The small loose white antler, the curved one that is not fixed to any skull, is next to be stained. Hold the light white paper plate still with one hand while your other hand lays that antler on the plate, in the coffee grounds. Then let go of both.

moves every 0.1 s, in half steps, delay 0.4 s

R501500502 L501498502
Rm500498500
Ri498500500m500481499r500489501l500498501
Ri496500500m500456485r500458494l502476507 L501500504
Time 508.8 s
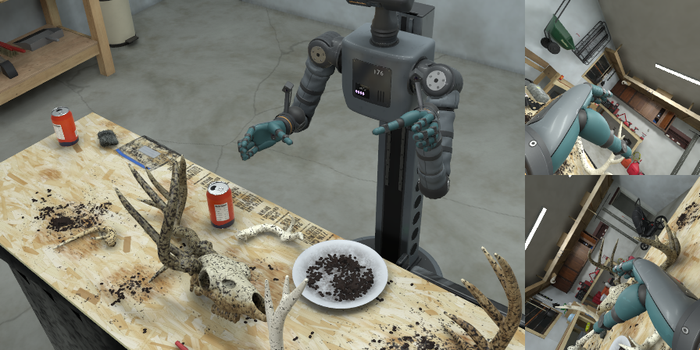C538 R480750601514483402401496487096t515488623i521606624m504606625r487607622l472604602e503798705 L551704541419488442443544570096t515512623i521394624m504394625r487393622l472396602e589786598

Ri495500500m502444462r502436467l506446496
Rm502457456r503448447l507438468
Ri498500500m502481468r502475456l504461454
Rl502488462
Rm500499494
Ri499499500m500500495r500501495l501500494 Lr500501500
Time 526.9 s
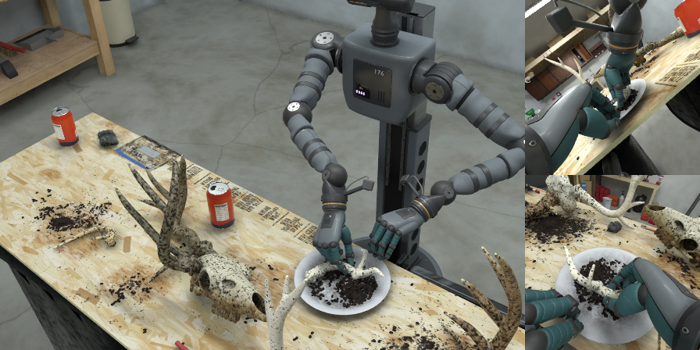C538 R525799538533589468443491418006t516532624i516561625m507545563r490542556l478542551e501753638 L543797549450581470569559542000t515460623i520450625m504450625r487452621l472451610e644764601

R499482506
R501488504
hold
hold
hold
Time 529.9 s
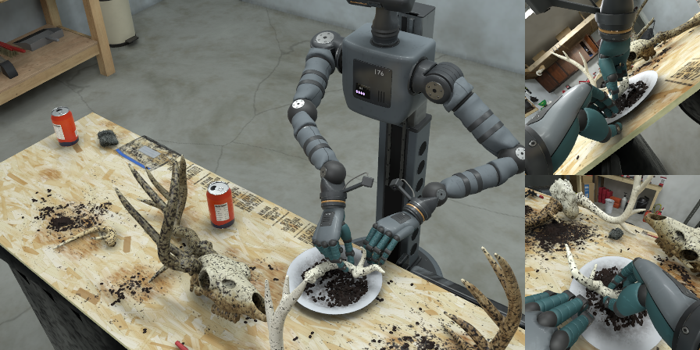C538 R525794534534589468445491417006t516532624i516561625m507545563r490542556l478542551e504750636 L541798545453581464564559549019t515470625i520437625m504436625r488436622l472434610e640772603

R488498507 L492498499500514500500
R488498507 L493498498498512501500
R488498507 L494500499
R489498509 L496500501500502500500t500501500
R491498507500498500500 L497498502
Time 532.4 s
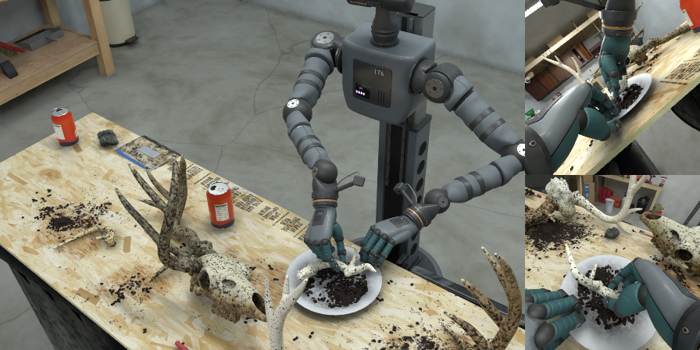C538 R520794536534589469446491416006t516532624i516561625m507545563r490542556l478542551e501750637 L539799544450581469569559542007t515465624i521443625m503443626r487444622l472446609e639766597

R500524503
R500518503
R499508506500502500500
hold
hold
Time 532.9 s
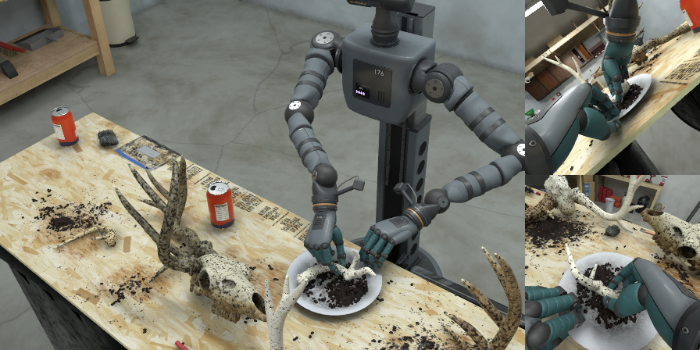C538 R520798535534589469446491416006t516532624i516561625m507545563r490542556l478542551e503752637 L539799544450581469569559542007t515465624i521443625m504443625r487444622l472447609e639766597

hold
hold
hold
Rt502522492r500501500
R501498504t501513496i502487495m500500502r500499502l501499503
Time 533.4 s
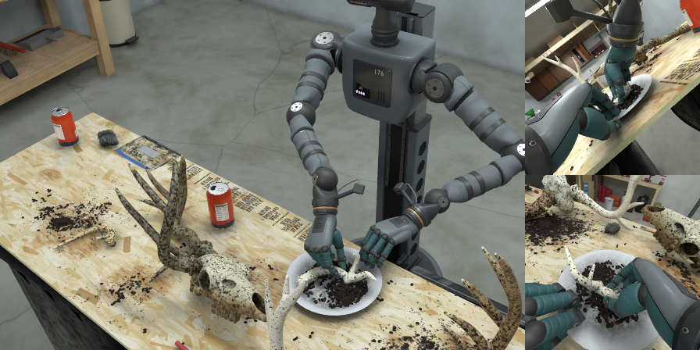C538 R520799535534589469445492417006t516532624i516561625m507545563r490542556l478542551e503752637 L539799544450581469569559542007t515465624i521443625m504443625r487444622l472447609e639766597

Rt500500499i500500499m500499504r500498506
Rt500492500i499508500m499499510l500499506
Rt499491500i498508500r500499507l500499504
Rt499491500i498508500
Rt500497500i500503500m500500502r500500504l500500502
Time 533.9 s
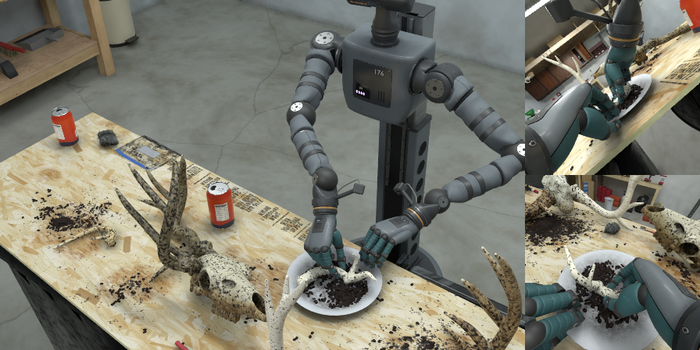C538 R520799535534589469445492417007t515532624i516562625m507544565r490541558l478541553e503752637 L539799544450581469569559542007t515465624i521443625m504443625r487444622l472447609e639766597

Rm500500502
Ri500499500m500500501l500500502
Rl501500501
hold
Rl501499501 Li500501500r500501500
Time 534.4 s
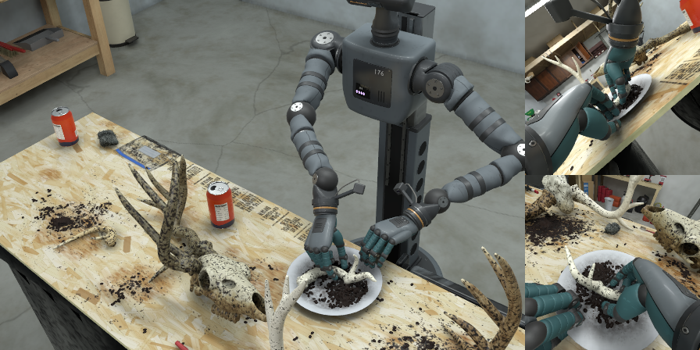C538 R520799535534589469445491417019t515523624i515571625m506543574r490540566l478540558e503752637 L539799544450581469569559542007t515465624i521443625m504443625r487444622l472447609e639766597

hold
hold
R498482507t500494500i500506500 L500500503t500497499m500501499r500501500
R494464512t500489500i500511500 L500498503t500499500i500500499m500501500r500500499
R491446517t500484500i500516500e468472507 L501496504t500501500i500499500m500499500r500499500l500499500
